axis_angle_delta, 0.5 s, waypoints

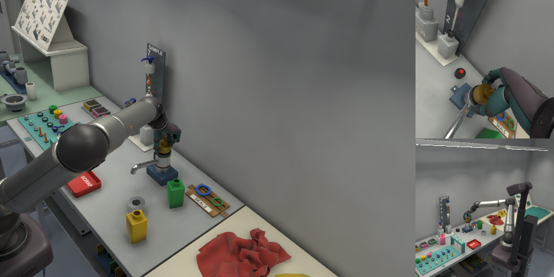R 614 -82 142, -2 0 -100, 100 5 -2, 57, tips 15 11 125, 24 82 126, 7 82 126, -10 40 65, -22 40 59. Base. Camera -160 -702 857, 72 41 -55, 56 -82 13

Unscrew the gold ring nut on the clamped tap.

position: 0.1 0.0 0.4; rotation: -0.01 -0.02 -1.00 67.0; gripper: 4.7; thumb: 0.0 0.4 0.0; index: 0.0 -0.6 0.0; middle: 0.0 -0.7 0.0; ring: 0.0 0.0 0.1; little: 0.1 -0.1 0.1
base: 0.0 0.0 0.0
